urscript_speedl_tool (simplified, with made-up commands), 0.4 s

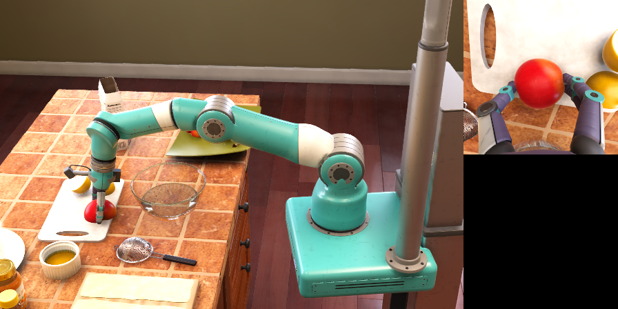R -367 1013 1383, -21 98 -1, -18 -3 98, 65, tips 0 -42 122, 10 36 123, -10 40 123. Camera 1036, -2 53 85, 100 4 0

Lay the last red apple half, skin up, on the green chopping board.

speedl(in_tool([0.002, 0.005, -0.029, 0.01, 0.00, -0.01]), a=5)
rq_move(136)
set_thumb([0.000, 0.003, -0.002])
set_index([0.000, -0.008, -0.002])
set_middle([0.000, -0.008, -0.003])
